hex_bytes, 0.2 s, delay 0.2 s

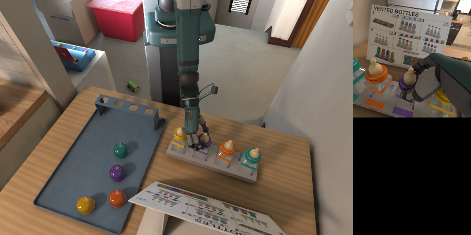R 111 684 410, 49 84 -24, -44 0 -90, 49, tips 14 15 124, 22 80 126, 4 80 125. Base. Camera 812, 1 80 60, 100 -2 0

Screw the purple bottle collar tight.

7FA7FF8017F98077FB6657FD7F0800800800800800800800800800800
